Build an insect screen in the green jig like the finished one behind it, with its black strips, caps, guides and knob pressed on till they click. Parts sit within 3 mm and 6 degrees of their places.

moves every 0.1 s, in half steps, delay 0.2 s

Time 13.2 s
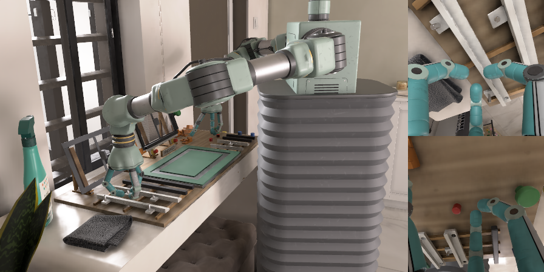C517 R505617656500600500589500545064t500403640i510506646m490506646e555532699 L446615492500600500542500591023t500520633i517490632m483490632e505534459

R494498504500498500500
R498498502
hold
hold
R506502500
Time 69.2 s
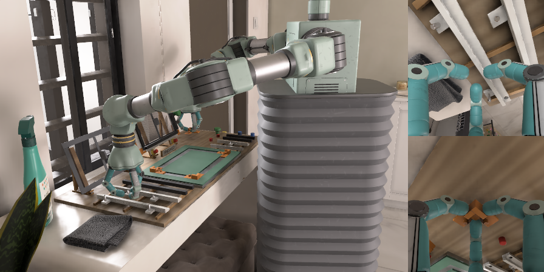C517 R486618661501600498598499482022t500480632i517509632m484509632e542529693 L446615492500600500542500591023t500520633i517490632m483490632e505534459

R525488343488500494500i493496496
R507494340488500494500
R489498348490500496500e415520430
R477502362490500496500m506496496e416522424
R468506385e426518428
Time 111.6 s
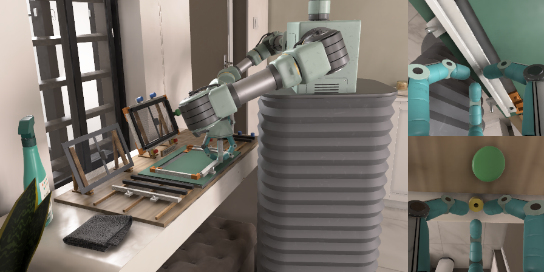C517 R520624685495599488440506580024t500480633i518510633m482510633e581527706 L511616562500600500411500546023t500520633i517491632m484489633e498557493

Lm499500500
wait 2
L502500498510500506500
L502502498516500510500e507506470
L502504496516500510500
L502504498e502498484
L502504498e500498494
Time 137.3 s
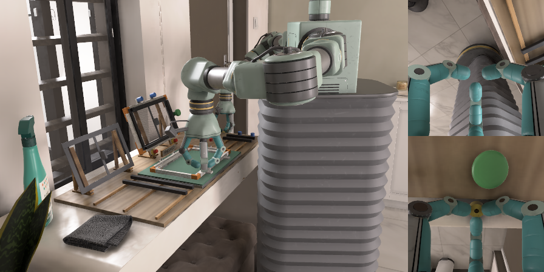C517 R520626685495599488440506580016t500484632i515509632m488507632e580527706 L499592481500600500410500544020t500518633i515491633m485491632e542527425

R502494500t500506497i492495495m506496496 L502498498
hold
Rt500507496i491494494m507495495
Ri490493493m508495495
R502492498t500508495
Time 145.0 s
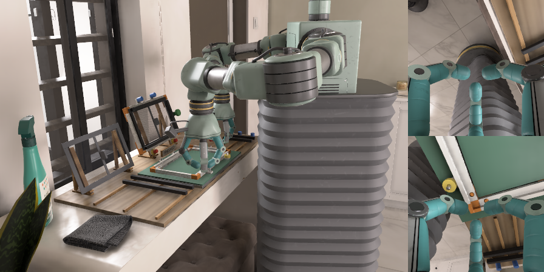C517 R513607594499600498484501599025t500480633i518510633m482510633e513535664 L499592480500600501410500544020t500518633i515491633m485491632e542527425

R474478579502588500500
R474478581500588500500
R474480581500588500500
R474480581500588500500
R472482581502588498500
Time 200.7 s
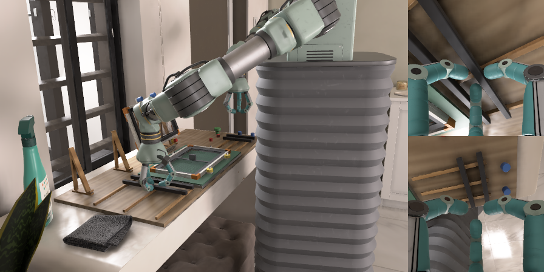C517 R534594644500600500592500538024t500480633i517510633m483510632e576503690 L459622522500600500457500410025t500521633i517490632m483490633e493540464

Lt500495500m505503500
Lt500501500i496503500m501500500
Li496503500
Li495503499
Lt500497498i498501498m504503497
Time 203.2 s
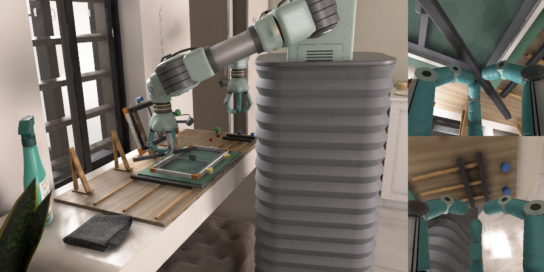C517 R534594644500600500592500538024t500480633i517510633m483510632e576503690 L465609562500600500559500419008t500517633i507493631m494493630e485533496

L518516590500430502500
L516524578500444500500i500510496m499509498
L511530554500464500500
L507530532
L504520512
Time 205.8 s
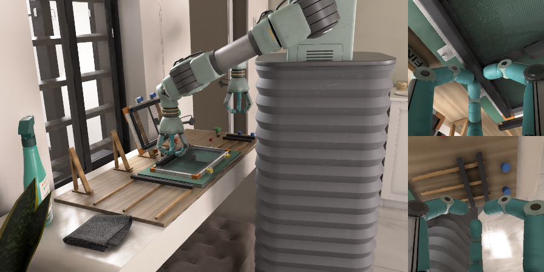C517 R534594644500600500592500538024t500480633i517510633m483510632e576503690 L468618582499600500590501457014t500521633i509492631m491492630e491538518

Lt500498500i505499501m495499501
L502494496t500497500m495499501
L502490496i503499501m497500501
L506484496t500499500
L510482494
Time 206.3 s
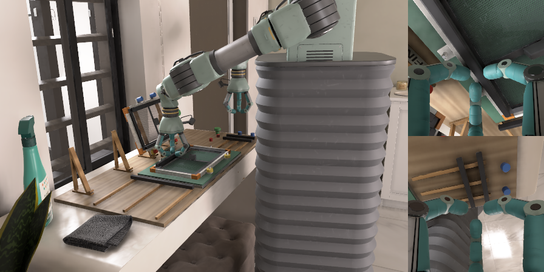C517 R534594644500600500592500538024t500480633i517510633m483510632e576503690 L468617582499600500590501457021t500519633i515491632m485491632e491538518

L516484492500500498500
L520490488
L520502488
L516518492
L510528496
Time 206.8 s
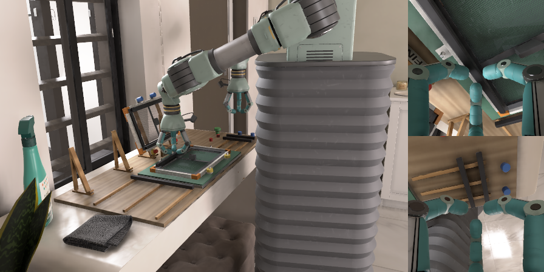C517 R534594644500600500592500538024t500480633i517510633m483510632e576503690 L471615581500600500590500457022t500519632i516490632m484491632e490537516

L504530498
L506532496i501500502m500499502
L506530494m500498503
L506522494i502498504m500497504
L506510494i502498505m500497505
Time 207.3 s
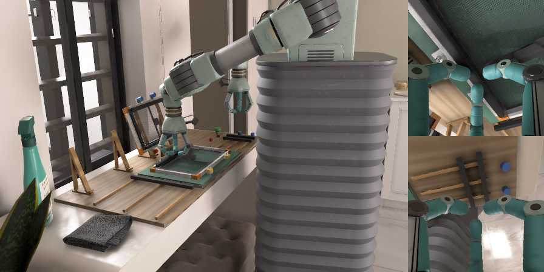C517 R534594644500600500592500538024t500480633i517510633m483510632e576503690 L471617581499600500590501457021t500519632i516492629m483493629e490538516

L506498494i502498506m500496506
L506490494i502497506
L506486496500500498500i502498505m499496505
L504484496i503498504
L504484498m498497503
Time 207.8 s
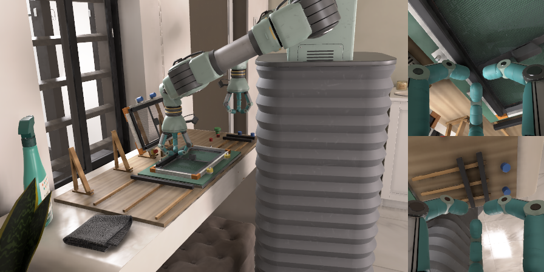C517 R533594644500600500592500538024t500480633i517510633m483510632e576503690 L471616581500600500590500457021t500519632i516490633m485490634e490537515

Li501500500m499500500
Li499501497m500502497
hold
Li499501498
hold
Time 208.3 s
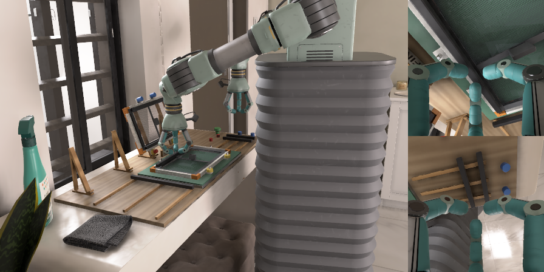C517 R534594644500600500592500538024t500480633i517510633m483510632e576503690 L472614581500600500590500457022t500519632i517490633m483490633e489537515

L502494496t500501500i501500500m499499500
L500484488500504500500
L498474478500510500500t500501500
L495468456500530500500
L493472436500550500500
L490478418500570500500
L490486410500582500500
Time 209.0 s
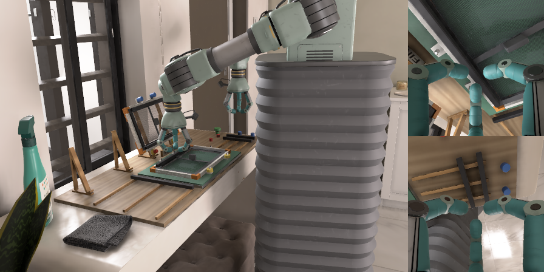C517 R534594644500600500592500538024t500480633i517510633m483510632e576503690 L471611577500600500586500449025t500520633i518490633m483489633e487534508

L488492406500588500500
L488496406500590500500
L488500406500592500500
L488502408500592500500
L488508406500592500500
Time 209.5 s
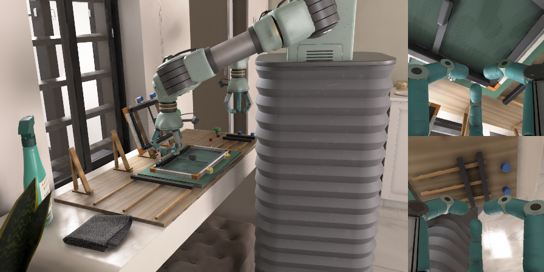C517 R534594644500600500592500538024t500480633i517510633m483510632e576503690 L468609559500600500544500410025t500520633i518490633m483489633e485534490

L488512406500592500500
L488520406500590500500
L488528410500584500500
L490536424500564500500
L495542444500542500500
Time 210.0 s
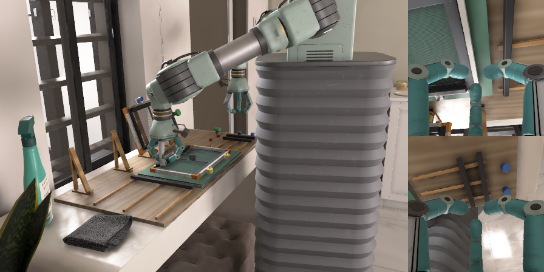C517 R534594644500600500592500538024t500480633i517510633m483510632e576503690 L466612540500600500481500402025t500520633i518490633m483489633e488536474

L497532468
hold
hold
hold
hold
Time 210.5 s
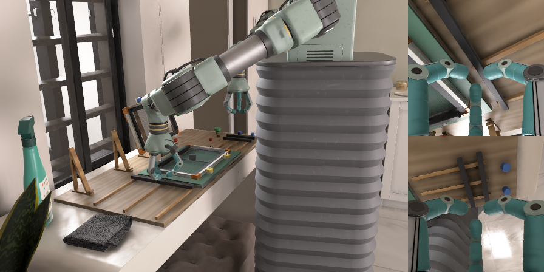C517 R534594644500600500592500538024t500480633i517510633m483510632e576503690 L464618531500600500458500409025t500520633i518490633m483489633e491539469

L502504498
L500512498
L500518498
L502518498
L502514498
L502510498
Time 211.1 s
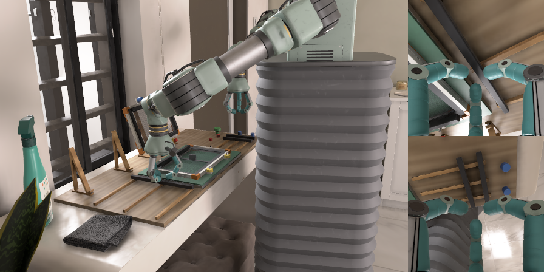C517 R534594644500600500592500538024t500480633i517510633m483510632e576503690 L464620531500600500458500409025t500520633i518490633m483489633e492540470

hold
hold
hold
hold
Lt500495500i495503500m504503500
hold
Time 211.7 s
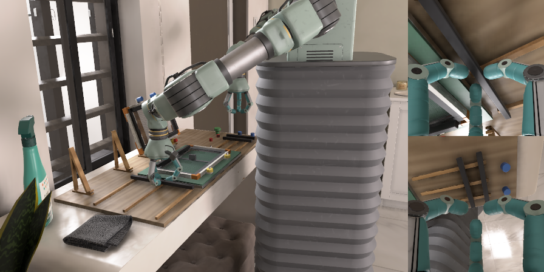C517 R534594644500600500592500538024t500480633i517510633m483510632e576503690 L464622531500600500458500409025t500520633i518490633m483489633e492541470

Lt500495500i495503500m505503500
Lt500501500i500500499m505503499
L502498498m505503499
Lm505504499
Lm505503499
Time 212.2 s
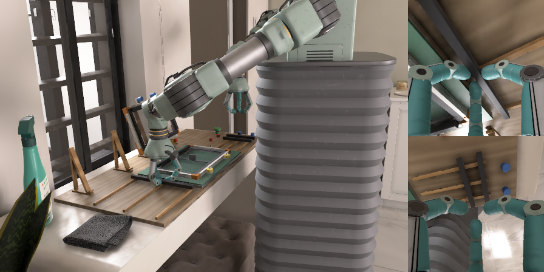C517 R534594644500600500592500538024t500480633i517510633m483510632e576503690 L464622531500600500458500409017t500518633i514492633m488492633e492541470

Lm505504499
Lt500499499m501501499
Lt500495497i495503497m505504496
Lt500491495i490506494m509506492
Lt500489494i488507492m512508490
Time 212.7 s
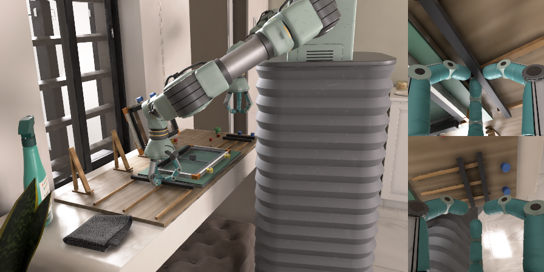C517 R534594644500600500592500538024t500480633i517510633m483510632e576503690 L464622531500600500458500409014t500518633i514492632m491494633e492541470

L502490498i492505494m510509490
L502478500t500489494m508510492
L508462504500506500500i495506496m507510493
L520450512500514500500
L537446525500530500500
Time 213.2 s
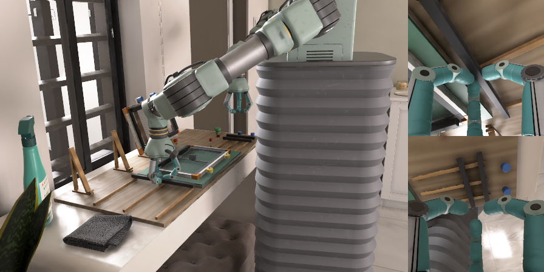C517 R534594644500600500592500538024t500480633i517510633m483510632e576503690 L464620532500600500457500410008t500517632i508493630m495493631e492540470

L555450539500550500500
L567458551500570500500i495507495m506511492
L577468558500582500500
L579476560500590500500
L579484560500594500500
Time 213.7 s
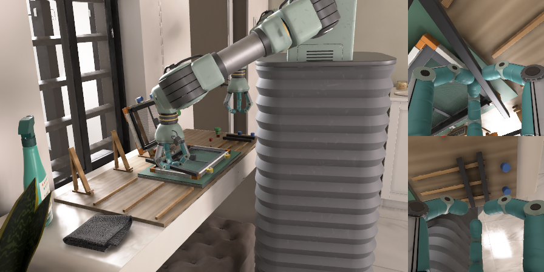C517 R534594644500600500592500538024t500480633i517510633m483510632e576503690 L475611540500600500428500431008t500517633i508493630m495494632e489536472

L581490560500596500500i496507495m506512492
L581494562500596500500
L581498560500594498500e503522564
L581504560500592498500
L577510558500586500500t500489493i497507496m505513492
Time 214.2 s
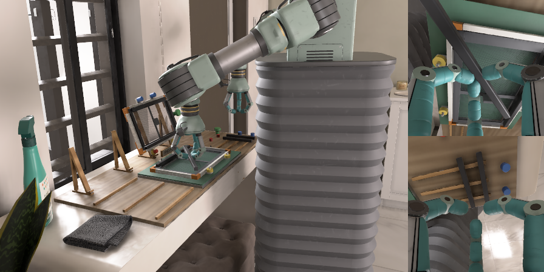C517 R534594644500600500592500538024t500480633i517510633m483510632e576503690 L491609553500600500400500491008t500517633i508493630m495494632e488538483

L573518554500576500500
L561526543500558500500
L543530529500536500500
L522528516
L510516506502506500500
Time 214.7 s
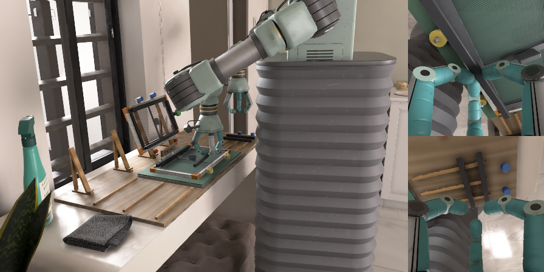C517 R534594644500600500592500538024t500480633i517510633m483510632e576502690 L504614563500600499408500540008t500517633i508493630m495494632e491544495

L504506500i498507497m504514493
hold
hold
L504500502
L506504504
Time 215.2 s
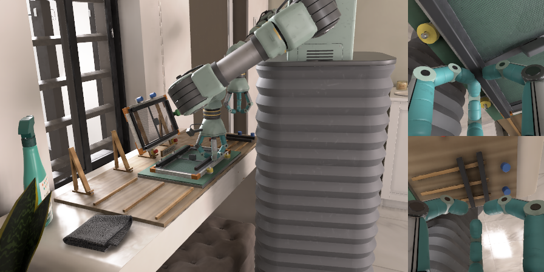C517 R534594644500600500592500538024t500480633i517510633m483510632e576502690 L505616564500600500410500543008t500518633i508494630m495494632e492546496

L506508506500498500500
L504508502
L502506500
Lt500488492i499508497m504513493
hold
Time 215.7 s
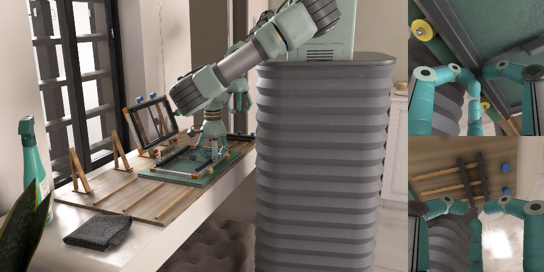C517 R534594644500600500592500538024t500480633i517510633m483510632e576502690 L506617565500600500409500542008t500518633i508494630m495494632e492547497

hold
Lt500491494i498504498m505506495
Lt500497498i500502499m501503498
L502496498t500501500i501500500m499500500
Lt500502500i502499500m498499500
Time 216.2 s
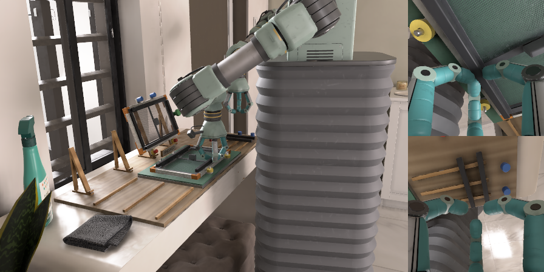C517 R534594644500600500592500538024t500480633i517510633m483510632e576502690 L506618565500600500409500542008t500518633i509494631m495494632e493547497

Lt500503500i503498500m497499500
Lt500504500i504498500m496498500
hold
Lt500500499i503499501m493497500
Lt500497499i503499501m493498500
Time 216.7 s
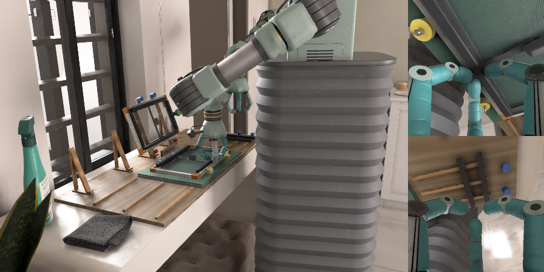C517 R534594644500600500592500538024t500480633i517510633m483510632e576502690 L506618565500600500409500542017t500523633i513492631m491492632e493547497

L500492498t500496500i503499502
L500488498
L496484500
L492484502
L486488504500502500500
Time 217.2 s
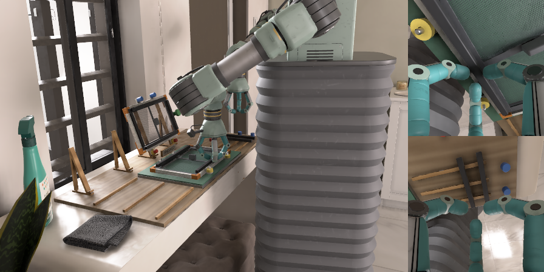C517 R534594644500600500592500538024t500480633i517510633m483510632e576502690 L506617565500600500409500542022t500519633i516491632m484490632e492546497

L482494506
L486506506
L492518502
L500524500
L502526498m499501501
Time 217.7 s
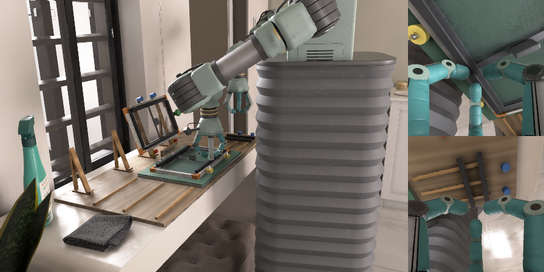C517 R534594644500600500592500538024t500480633i517510633m483510632e576502690 L503616567501600500410501543022t500519633i516490632m484490632e492546498

L500526496
L500522496i502499504m498501504
L500512496i502498505m497501505
L498502496
L500494494i502498506m496501506
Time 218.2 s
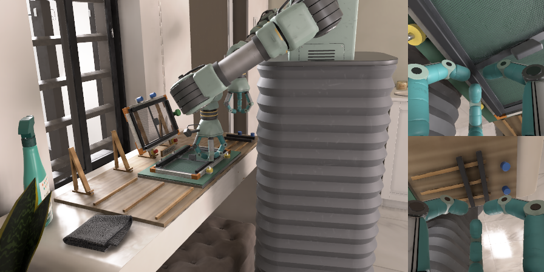C517 R534594644500600500592500538024t500480633i517510633m483510632e576502690 L503617567501600500410501543020t500519633i516492630m486490630e492546499

L500488494500500502500m495501505
L500486494i503498504m495501504
L502486496
L504488498m498500501
Li499501498m501500498
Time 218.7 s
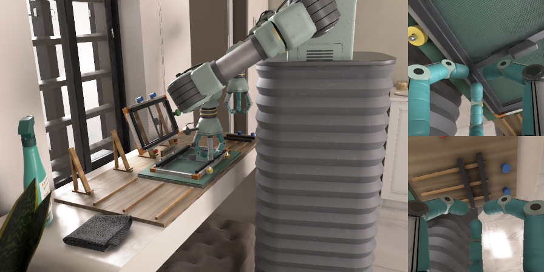C517 R533594644500600500592500538024t500480633i517510633m483510632e576502690 L502615567500600500410500543024t500519633i518489635m481491635e491545498

Lm502499497
Li499501498m502499498
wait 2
R500514494500484500500m499501500 L498484492
R500532490500468500500 L494470484e492488486
R498554486500444500500e464530491 L479458464
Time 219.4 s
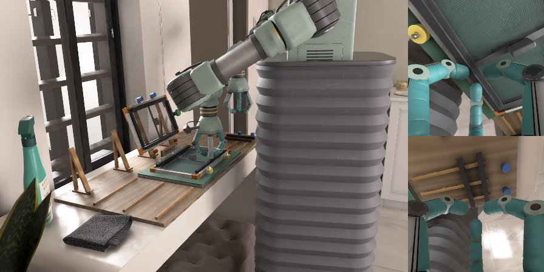C517 R534594644500600500592500538024t500480633i517510633m483510632e576503690 L503614567500600500410500543023t500519633i516490633m483490633e491544498

R496568484500428500500 L467456445
R494578484500416502500 L450454419
R496584484500414502500e452548481 L440456399
R498582484500428502500e456548481 L430458383
R500572486500448500500e462546481 L423460374
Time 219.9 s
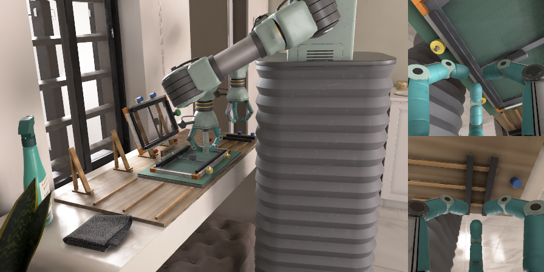C517 R533605642500600500572500570025t500480633i517510633m482510632e569507688 L498608560500600500410500543023t500519633i516490633m483490633e488540490

R500548492500472500500 L419462370
L419466368
R500506498500496502500 L419468368
L419470368
L419472368
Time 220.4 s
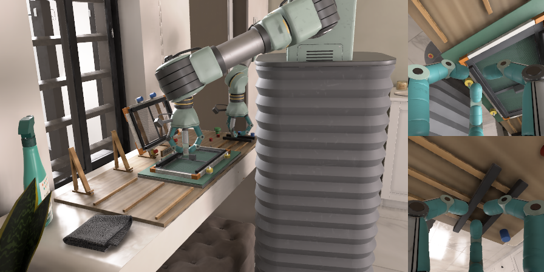C517 R532618640500600500543500590025t500480633i517510633m482510632e563515685 L480599532500600500410500543023t500519633i516490633m483490633e490529460

L419474368
L421476370
L425476378
L440480397
L454484421
